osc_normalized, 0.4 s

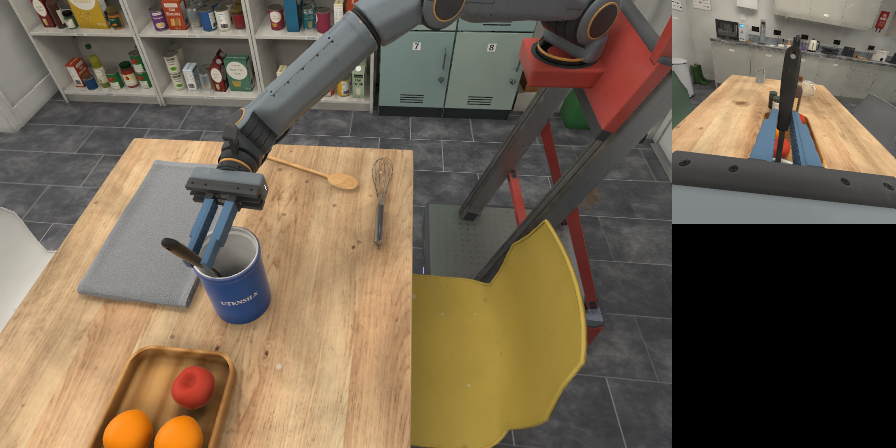R 742 687 230, 9 98 -17, 100 -9 -1, 19. Camera 452 1080 779, 11 -66 -74, -99 -12 -4

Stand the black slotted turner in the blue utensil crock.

[0.002, -0.001, -0.027, 0.000, 0.000, 0.000, 0.24]
